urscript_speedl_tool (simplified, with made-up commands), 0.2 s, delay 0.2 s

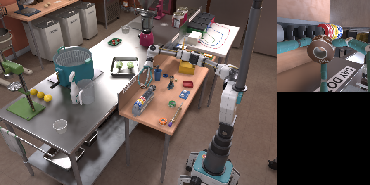R 58 1160 1546, -21 63 -75, -71 -62 -33, 53, tips 0 -35 199, 23 13 199, -32 20 199. Base. Camera 1318, 1 63 78, 100 -1 0

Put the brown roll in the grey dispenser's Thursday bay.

speedl(in_tool([0.035, 0.001, 0.069, -0.43, 0.15, 0.53]), a=5)
rq_move(199)
set_thumb([0.000, 0.000, 0.000])
set_index([0.000, 0.000, 0.000])
set_middle([0.000, 0.000, 0.000])
set_base([0.000, 0.000, 0.00])
